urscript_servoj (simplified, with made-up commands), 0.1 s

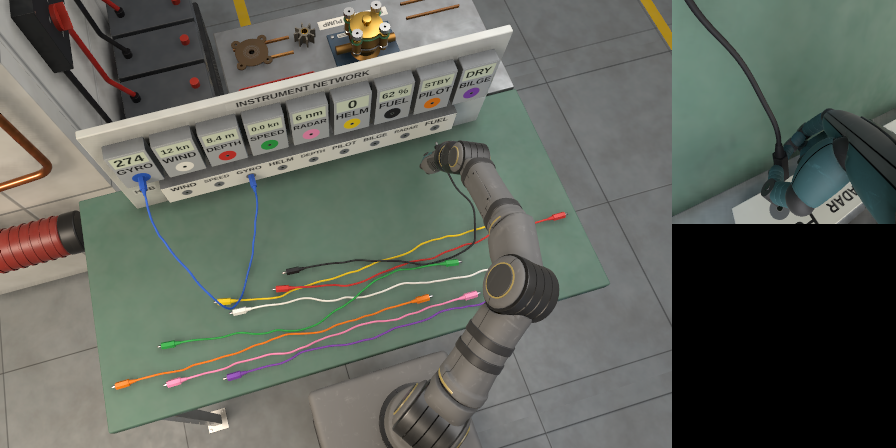R joints 57 51 42 81 -19 30 -138, 598 -244 63, 68 -48 -56, 1 77 -64, 4, tips 16 26 91, 16 47 92, 6 38 53. Torso joints 579. Base. Camera 71 149 1181, 35 -10 -93, -29 -96 -1
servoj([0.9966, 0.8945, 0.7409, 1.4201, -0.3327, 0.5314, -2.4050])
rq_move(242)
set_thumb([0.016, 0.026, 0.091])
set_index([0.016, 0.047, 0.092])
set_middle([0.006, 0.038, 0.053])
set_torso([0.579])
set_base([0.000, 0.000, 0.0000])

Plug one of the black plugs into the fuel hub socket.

servoj([0.9251, 0.9486, 0.7181, 1.2568, -0.3411, 0.6582, -2.3958])
rq_move(255)
set_thumb([0.016, 0.033, 0.087])
set_index([0.017, 0.040, 0.088])
set_base([0.000, 0.000, -0.0002])
